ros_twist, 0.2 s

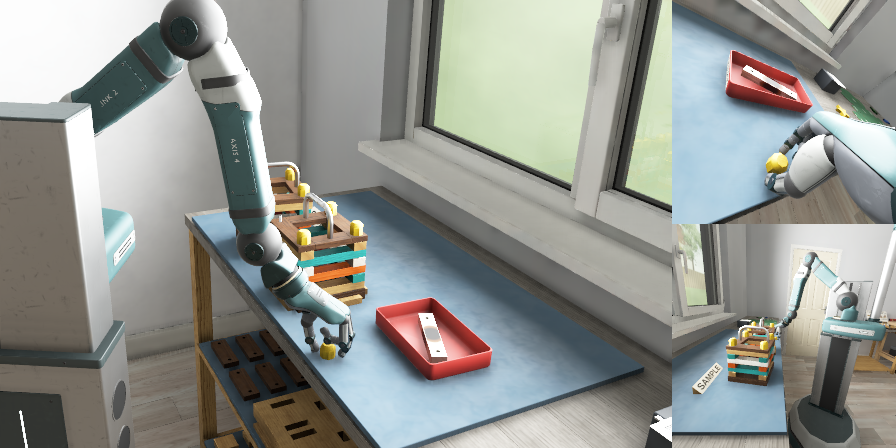R 40 -466 29, 12 -3 -99, -25 -97 0, 20, tips 15 22 124, 16 71 125, 6 44 74. Base. Camera -1036 -507 714, 92 3 -38, 4 -100 3

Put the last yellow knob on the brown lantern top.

twist: {linear: {x: 0.000, y: 0.000, z: 0.000}, angular: {x: 0.00, y: 0.00, z: 0.00}}
gripper: {position: 0.016}
thumb: {thumb_x: 0.000, thumb_y: 0.000, thumb_z: 0.000}
index: {index_x: -0.002, index_y: -0.006, index_z: 0.000}
middle: {middle_x: 0.000, middle_y: 0.000, middle_z: 0.000}
cmd_vel: {linear: {x: 0.000, y: 0.000}, angular: {z: 0.00}}
